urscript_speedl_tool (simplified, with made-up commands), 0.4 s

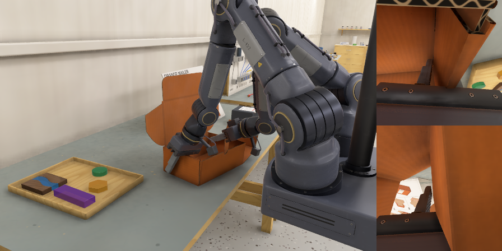R 117 394 1144, -68 47 56, -64 0 -77, 29. L -40 437 960, -43 89 15, -66 -19 -73, 25. Base. Camera 462, 1 29 96, 100 -2 0

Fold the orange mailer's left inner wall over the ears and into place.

right: speedl(in_tool([0.008, 0.001, -0.047, 0.00, -0.04, 0.00]), a=5)
right: rq_move(185)
left: speedl(in_tool([-0.010, 0.004, -0.018, 0.01, 0.00, 0.01]), a=5)
left: rq_move(209)
set_base([0.000, 0.000, 0.000])
